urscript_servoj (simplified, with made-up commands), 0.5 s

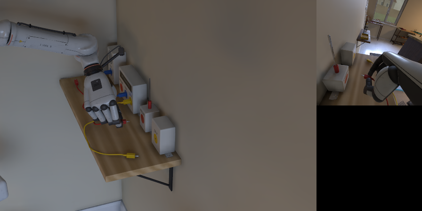R joints 13 9 103 -72 87 111, 545 -291 44, 27 -25 -93, -59 -81 4, 0, tips 24 51 154, 26 79 157, 9 64 89, -15 61 79, -32 59 72. Torso joints 308. Base. Camera -364 -1525 1050, 56 64 -52, 76 -65 1
servoj([0.2252, 0.1588, 1.7951, -1.2562, 1.5260, 1.9322])
rq_move(255)
set_thumb([0.024, 0.051, 0.154])
set_index([0.026, 0.079, 0.157])
set_middle([0.009, 0.064, 0.089])
set_ring([-0.015, 0.061, 0.079])
set_little([-0.032, 0.059, 0.072])
set_torso([0.308])
set_base([0.000, 0.000, 0.0000])

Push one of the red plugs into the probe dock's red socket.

servoj([0.2569, 0.1299, 1.8497, -1.1979, 1.2519, 1.8592])
set_thumb([0.026, 0.067, 0.146])
set_index([0.029, 0.064, 0.148])
set_middle([0.009, 0.065, 0.089])
set_ring([-0.014, 0.061, 0.080])
set_little([-0.031, 0.059, 0.072])
